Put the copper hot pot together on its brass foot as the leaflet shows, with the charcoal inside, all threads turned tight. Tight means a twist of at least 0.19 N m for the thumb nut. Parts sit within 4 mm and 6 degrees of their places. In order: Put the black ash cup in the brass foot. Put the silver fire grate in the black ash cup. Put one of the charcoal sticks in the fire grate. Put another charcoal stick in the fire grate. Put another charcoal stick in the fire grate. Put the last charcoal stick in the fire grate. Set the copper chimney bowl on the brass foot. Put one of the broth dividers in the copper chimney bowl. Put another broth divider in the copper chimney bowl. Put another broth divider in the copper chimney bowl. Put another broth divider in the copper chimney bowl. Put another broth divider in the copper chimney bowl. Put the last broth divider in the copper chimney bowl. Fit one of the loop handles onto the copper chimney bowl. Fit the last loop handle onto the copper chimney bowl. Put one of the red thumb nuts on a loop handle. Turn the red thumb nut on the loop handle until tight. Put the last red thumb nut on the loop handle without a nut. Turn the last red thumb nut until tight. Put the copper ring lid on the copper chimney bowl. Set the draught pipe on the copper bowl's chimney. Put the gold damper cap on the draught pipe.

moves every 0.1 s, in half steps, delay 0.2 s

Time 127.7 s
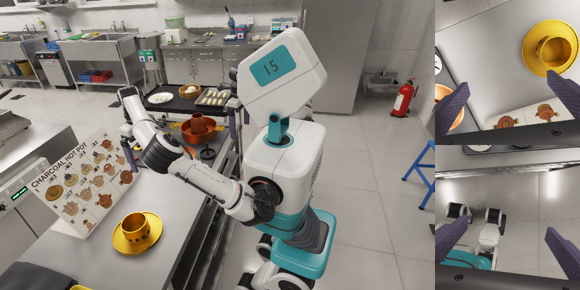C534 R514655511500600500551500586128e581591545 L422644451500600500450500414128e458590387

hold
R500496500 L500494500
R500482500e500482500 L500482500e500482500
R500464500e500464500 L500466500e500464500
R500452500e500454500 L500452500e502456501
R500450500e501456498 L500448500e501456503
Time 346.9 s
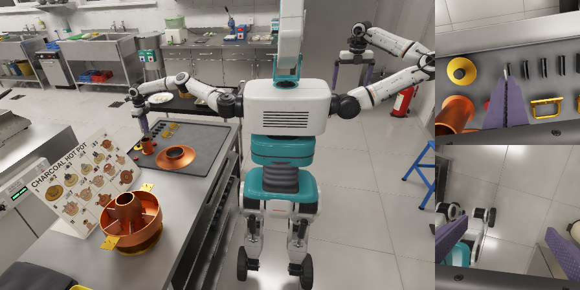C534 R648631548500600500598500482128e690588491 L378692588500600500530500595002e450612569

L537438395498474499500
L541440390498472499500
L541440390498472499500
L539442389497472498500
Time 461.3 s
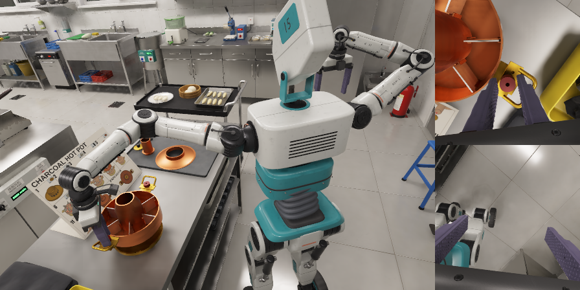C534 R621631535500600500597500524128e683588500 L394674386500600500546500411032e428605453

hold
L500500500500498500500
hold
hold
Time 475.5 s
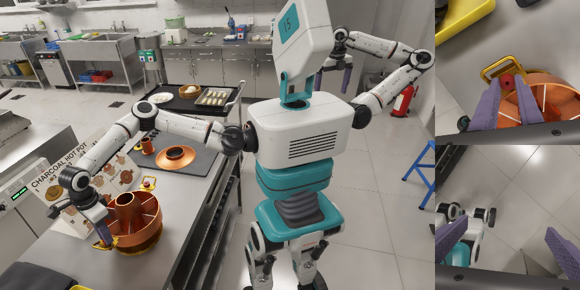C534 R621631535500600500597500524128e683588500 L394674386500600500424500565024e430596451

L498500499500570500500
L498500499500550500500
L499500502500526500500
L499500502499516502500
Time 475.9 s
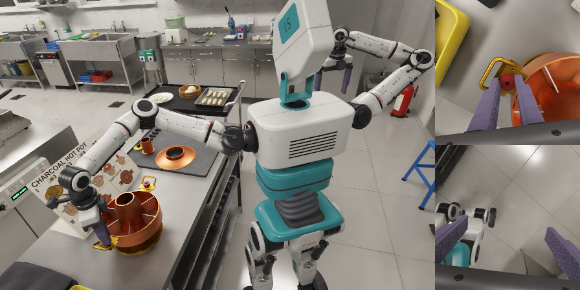C534 R621631535500600500597500524128e683588500 L394674386501600500466500594024e431594451

L500500500500512500500
L500500500500508500500
hold
hold
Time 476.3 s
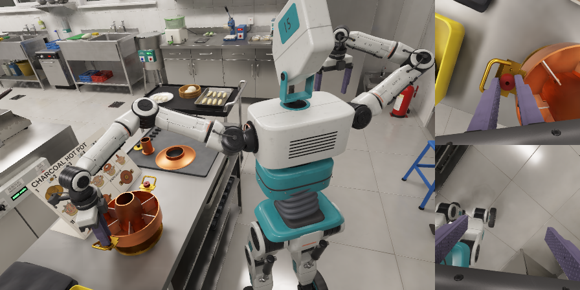C534 R621631535500600500597500524128e683588500 L394674386500600500477500597024e431593450

L499500502500518500500
L499500502500538500500
L499500502500546500500
L499500502500546500500
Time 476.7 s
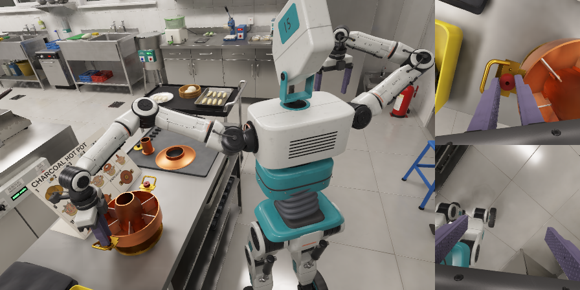C534 R621631535500600500597500524128e683588500 L394674386500600500487500599024e431593450

L499500502500546500500
L499500502500546500500
L499500502500546500500
L500500500500548500500
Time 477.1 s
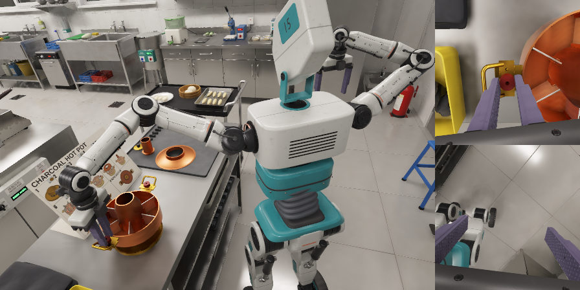C534 R621631535500600500597500524128e683588500 L394674386500600500521500598024e432591449

L502500501500548500500
L502500501500546500500
L501500503500546500500
L501500503500548500500
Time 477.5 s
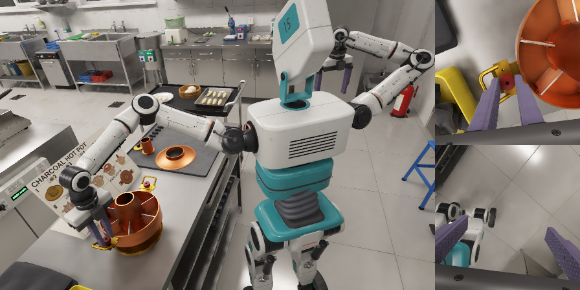C534 R621631535500600500597500524128e683588500 L394674386500600499554501584024e433589448

L501500503501548498500
L503500502501546498500
L503500502501534498500
L503500502501522498500
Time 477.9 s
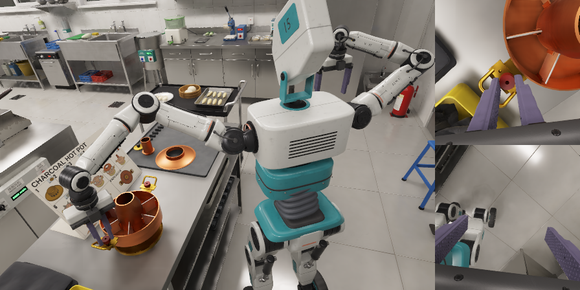C534 R621631535500600500597500524128e683588500 L393674386499600499579501562024e434587447

L503500502501518498500
L503500502500516500500
hold
L505500503501506498500
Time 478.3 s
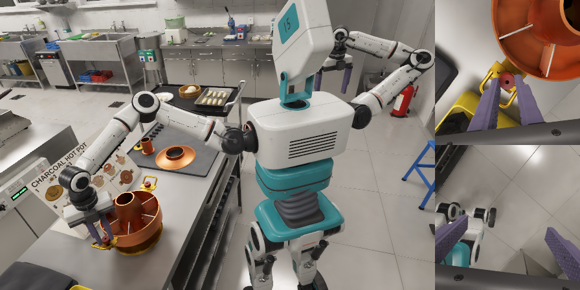C534 R621631535500600500597500524128e683588500 L393674386499600499587501549024e434586446

hold
hold
L508500503501498498500
L513500502501494498500
L516500501501492498500
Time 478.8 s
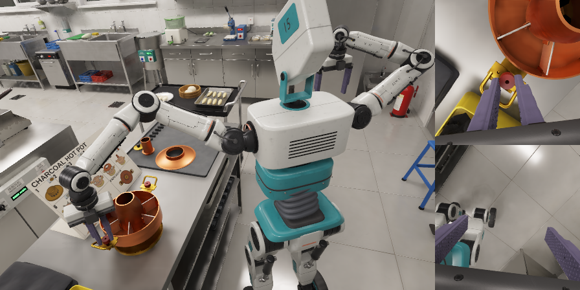C534 R621631535500600500597500524128e683588500 L393674386499600499589501546024e434585446

L514500500501492498500
L511500502
hold
hold
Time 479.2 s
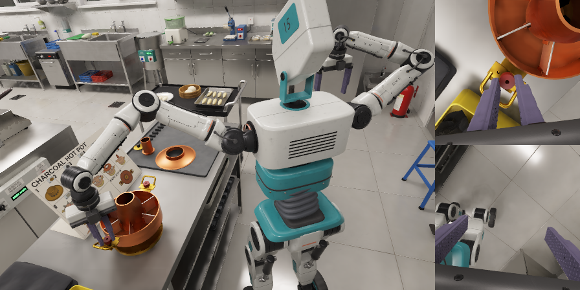C534 R621631535500600500597500524128e683588500 L395674386499600499586501550024e435585447

L502498501500500500500
hold
hold
hold
L500500500
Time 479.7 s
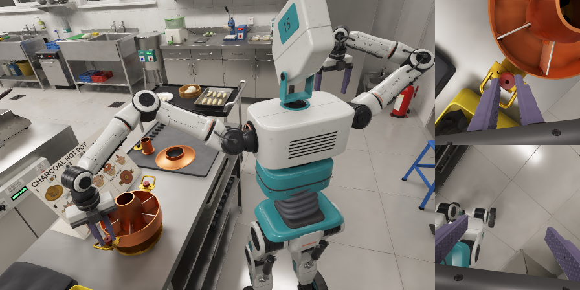C534 R621631535500600500597500524128e683588500 L395674386499600499586501551024e435585447

hold
hold
hold
hold
L500500500500500500510
L500500500500500500507
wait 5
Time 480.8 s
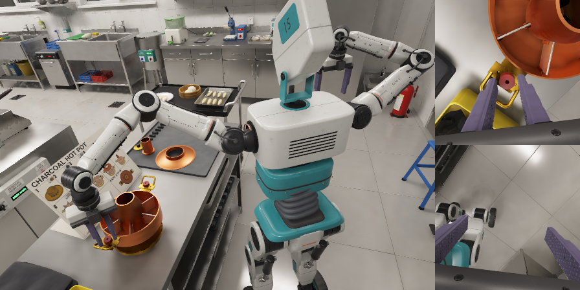C534 R621631535500600500597500524128e683588500 L395674386499600499586501551031e434585447

hold
L503482502
L507462504501500498540
L507442514501500498540
L507432529500500500540
L514438562500500500540
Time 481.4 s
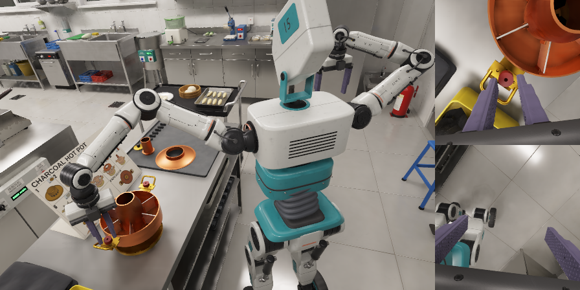C534 R621631535500600500597500524128e683588500 L396672386499600499586501551031e435584448

L520454596500500500540
L522474614501500498540
L525488621501500498530
L527498622
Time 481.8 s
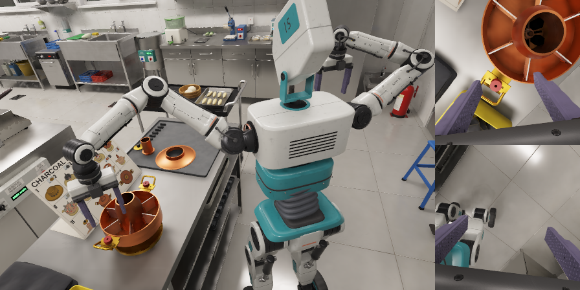C534 R621631535500600500597500524128e683588500 L398658399499600499586501551096e442577459

L525500623
L525500623
L525500623
L525502623
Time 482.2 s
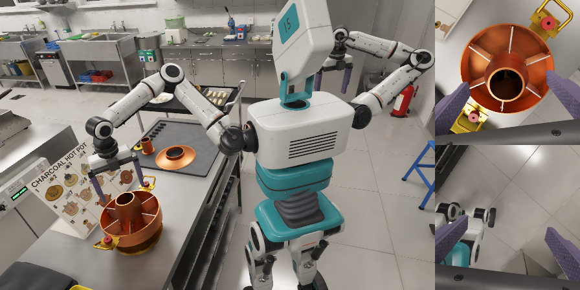C534 R621631535500600500597500524128e683587500 L403656425499600499586501551126e455575480

L525504623
L527512622504502498500
L525520621
L524530618
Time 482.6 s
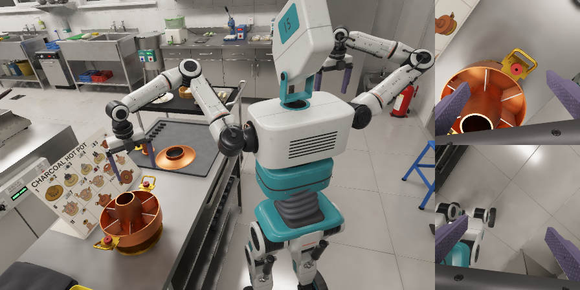C534 R621631535500600500597500524128e683588500 L408656449499600499586501551126e470578496

L524536615
L523544612
L523550612
L522554611
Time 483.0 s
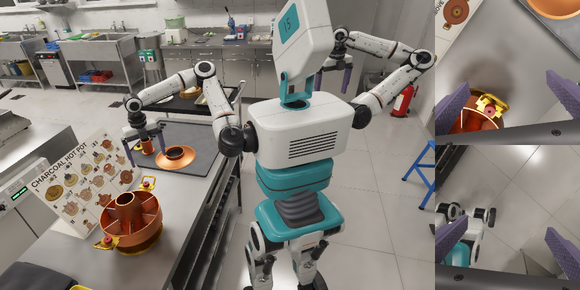C534 R621631535500600500597500524128e683588500 L413662475500600500587500550126e483584507

L523554609
L523552609
L523552609
L523554609
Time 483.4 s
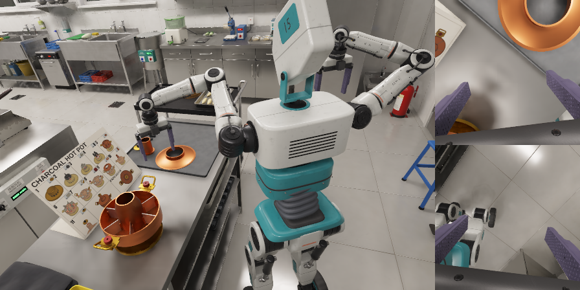C534 R621631535500600500597500524128e683588500 L419674503500600500587500550126e492594513

L521552608503502499500
L518546599
L516540583
L514530562
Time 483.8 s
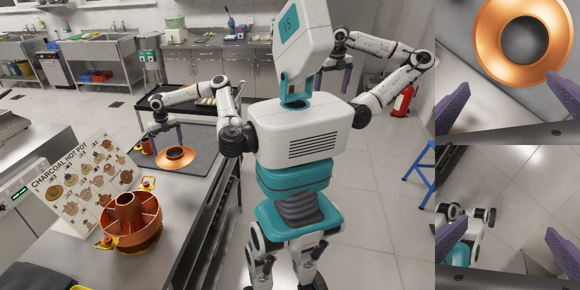C534 R621631535500600500597500524128e683588500 L423686527501600500587499550126e496604517

L508518542
L501508520
hold
hold
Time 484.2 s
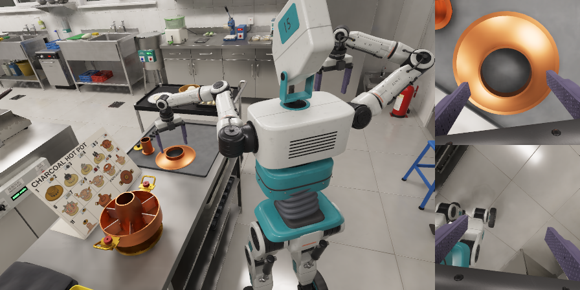C534 R621631535500600500597500524128e683588500 L426693541501600500587499549126e496610518

hold
L498512499
L498526499
L497534501
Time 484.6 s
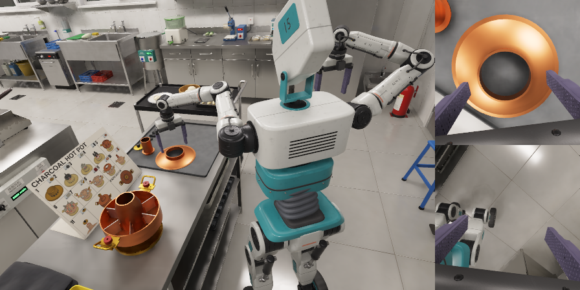C534 R621631535500600500597500524128e683588500 L426693542501600501587499549126e496610518

L497536501
L498532499
L499524497
L500512500
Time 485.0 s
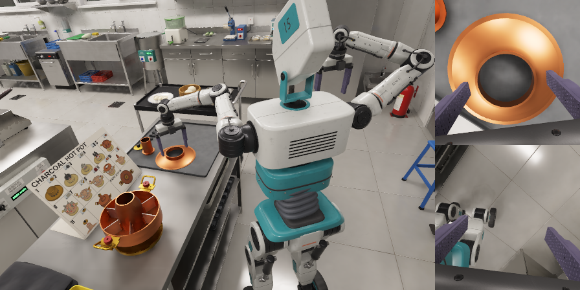C534 R621631535500600500597500524128e683588500 L426700542501600501587499549126e494613518

hold
hold
L500500500499500502460
L500500500499500502460
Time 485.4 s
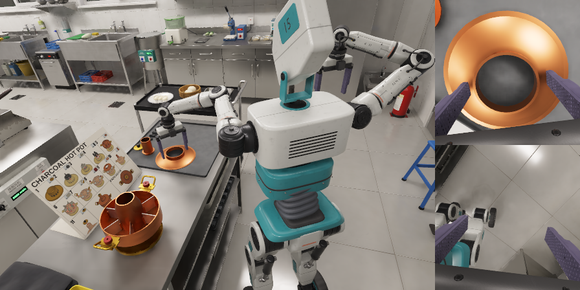C534 R621631535500600500597500524128e683588500 L426703541501600501587499549126e494615518

L500500500500500500460
hold
L500500500500500500460
L500500500500500500490
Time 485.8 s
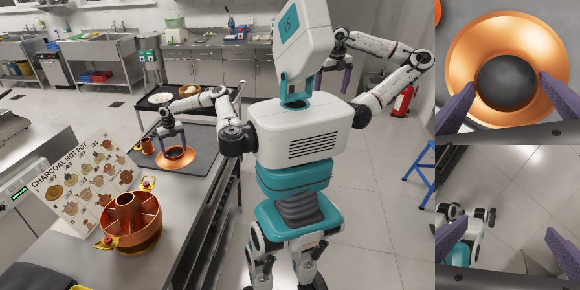C534 R621631535500600500597500524128e683588500 L426703541500600501587500549103e494615518

L500500500501500498490
L500500500500500500490
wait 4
L500482500
L500462500
L499436497
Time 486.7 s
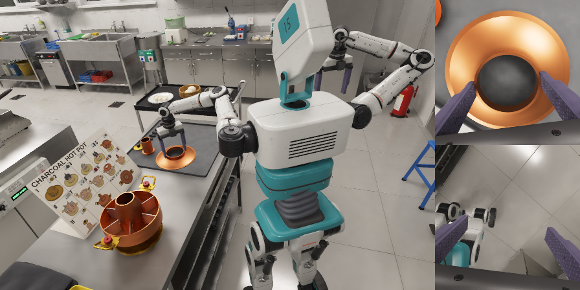C534 R621631535500600500597500524128e683588500 L426703541500600500587500549103e495615518

L498416489
L493402471
L489396452
L487394441
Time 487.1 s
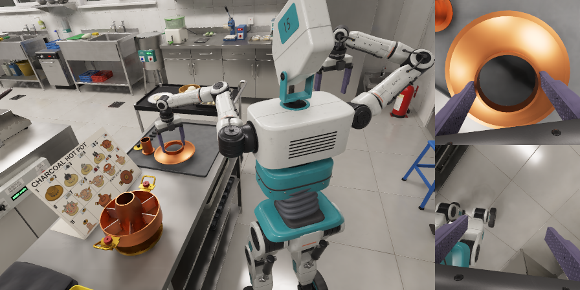C534 R621631535500600500597500524128e683588500 L425691540500600501587500549103e496609518

L486392435
L485398425
L482408416
L478426403e481446475
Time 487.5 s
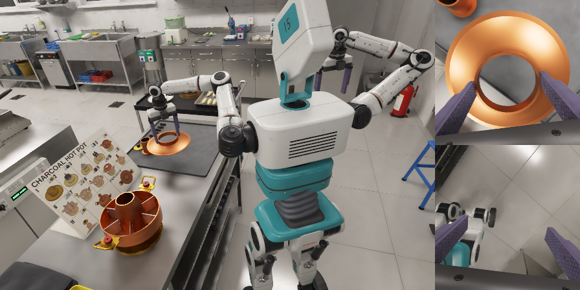C534 R621631535500600500597500524128e683588500 L423668528500600501587500549103e497597515

L475446391e475452473
L473468383e468462476
L473486378e461470476
L473494376
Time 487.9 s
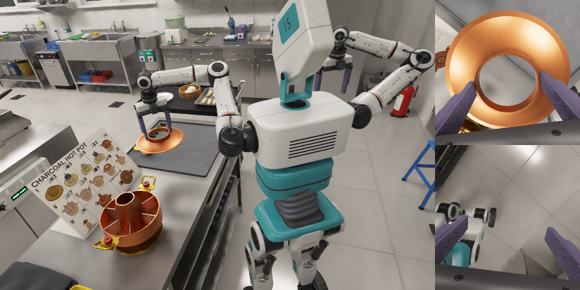C534 R621631535500600500597500524128e683588500 L418652508500600501587500549103e494585509

L473498376
L473498376498498499500
L472498377
L472498377
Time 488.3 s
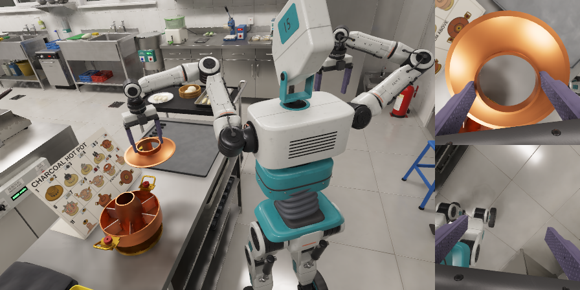C534 R621631535500600500597500524128e683588500 L413650481500600501587499549103e484579503

L472498377
L473498376
L473498378
L476498389
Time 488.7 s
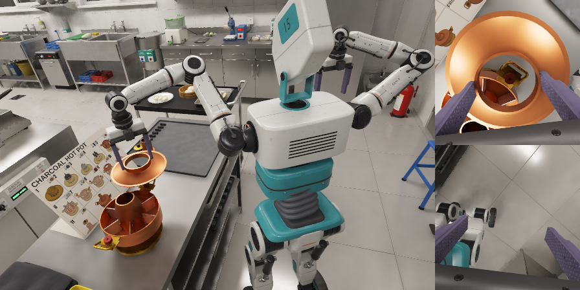C534 R621631535500600500597500524128e683588500 L407650454501600501587499550103e470574493

L477496405
L484496431
L489498456
L495498479
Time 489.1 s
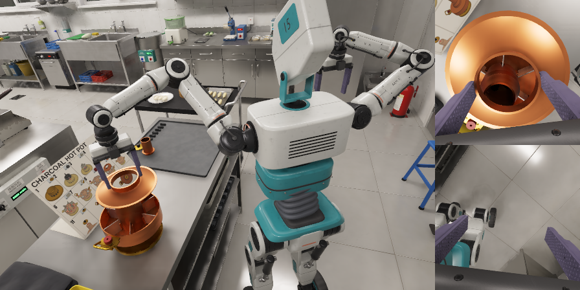C534 R621631535500600500597500524128e683588500 L402651429501600501587499550103e457571478

L499496494
hold
hold
L508502488
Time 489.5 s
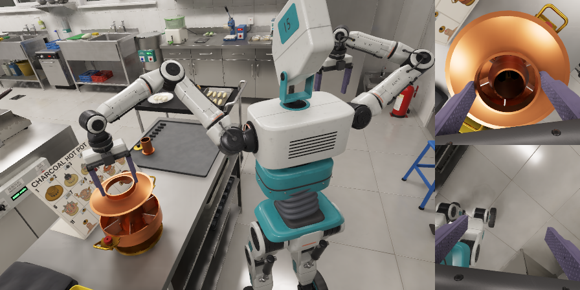C534 R621631535500600500597500524128e683588500 L401651423501600501587499550103e454571474

L515510478502500501500
L515524478
L509534487
L503540495
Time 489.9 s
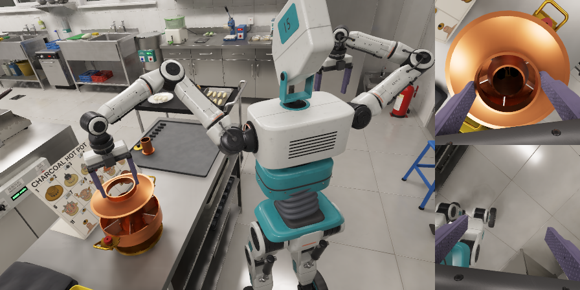C534 R621631535500600500597500524128e683588500 L402652421500600501587500550103e454570473

L501542498
L502538501
L502530501
L500516500
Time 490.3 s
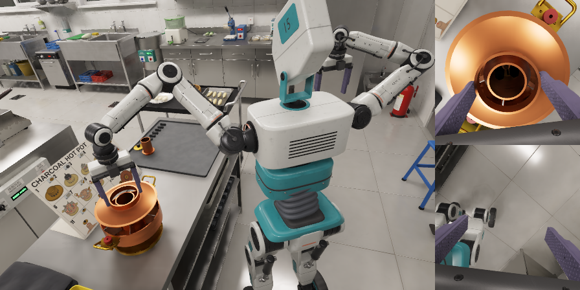C534 R621631535500600500597500524128e683588500 L403661419500600501587500550103e452572472

hold
hold
hold
hold
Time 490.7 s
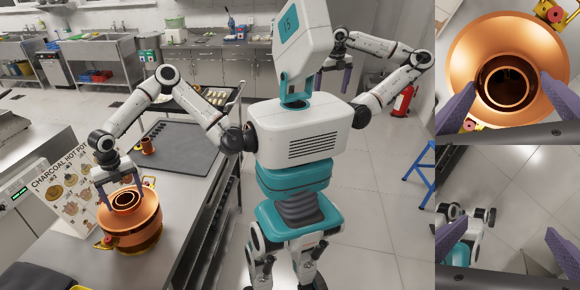C534 R621631535500600500597500524128e683588500 L404665419500600501587499550103e450573472

L500498500
L500502500
L500506500
L500508500
L500510500
L502510501
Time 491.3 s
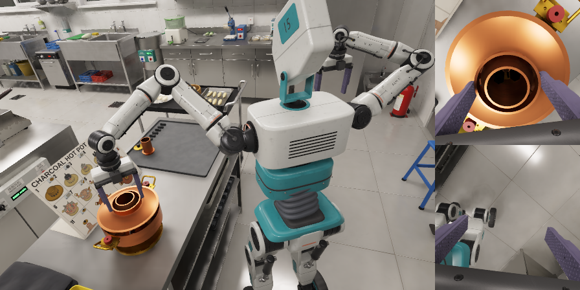C534 R621631535500600500597500524128e683588500 L403666419500600501587500550103e450573472

L502508501
L500508500
L500508500
L500508500
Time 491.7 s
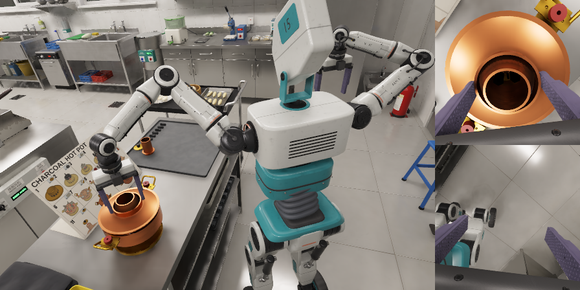C534 R621631535500600500597500524128e683588500 L404669419500600501587500550103e449574471

L500508500
L500508500
L500504500
hold
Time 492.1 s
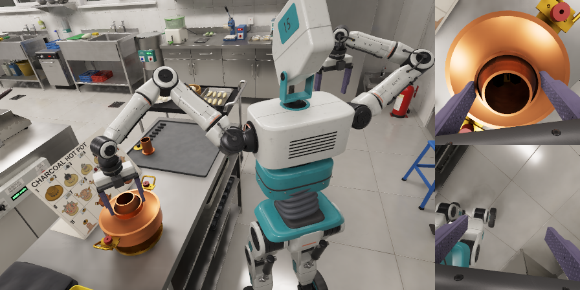C534 R621631535500600500597500524128e683588500 L403671419500600501587499550103e449575471

L500498500500500500500
hold
hold
hold
hold
hold
L502500501500500500511
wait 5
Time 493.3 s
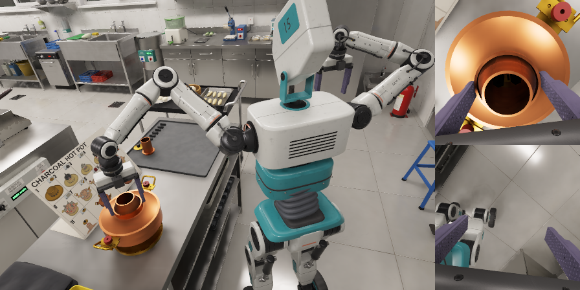C534 R621631535500600500597500524128e683588500 L403671419500600501587500550103e449575471

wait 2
L500482500
L500460500
L500436500
L500424507500500500460
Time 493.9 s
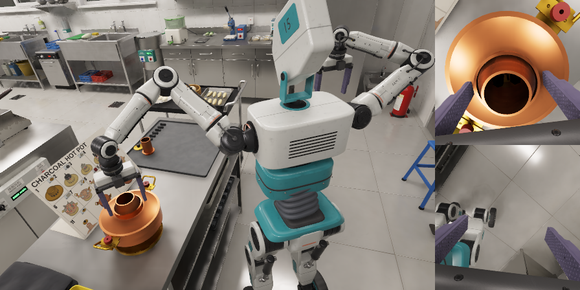C534 R621631535500600500597500524128e683588500 L404670419500600501587500550114e449574471

L500440536500500500460
L497464568500500500460
L498496600
L498518617500502500468
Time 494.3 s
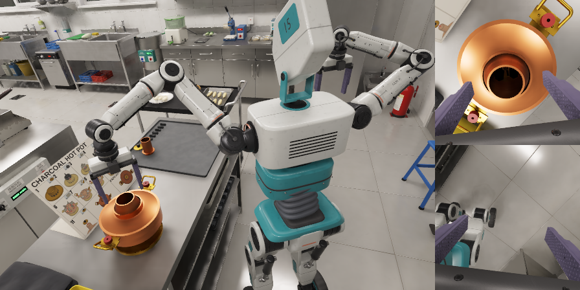C534 R621631535500600500597500524128e683588500 L403656422499600501587500550114e455571474

L498528624501504498500
L497530626
L495530625500502500500
L497528626
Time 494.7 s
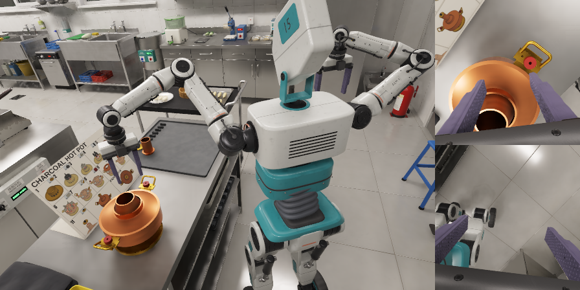C534 R621631535500600500597500524128e683588500 L403658446500600500587500549072e463574488

L497528626502502501500
L497528626503504499500
L497528626
L495528625
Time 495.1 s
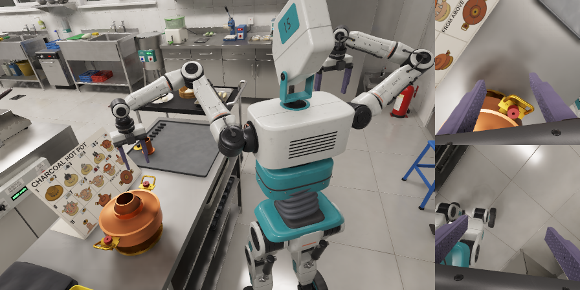C534 R621631535500600500597500524128e683588500 L402665474499600499588501548072e471582500

L495528625502502501500
L497528626502504501500
L498528624
L497528623502502501500
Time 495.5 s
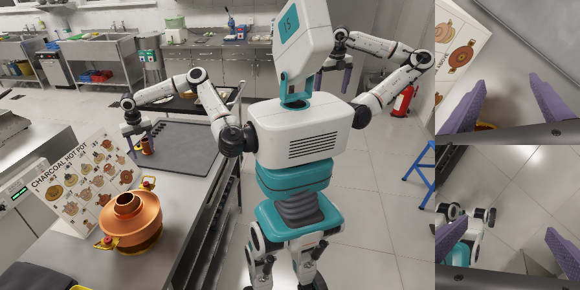C534 R621631535500600500597500524128e683588500 L401671501500600500589500546072e474590506

L494526612
L496522596503502499500
L497516573503502499500
L496510545
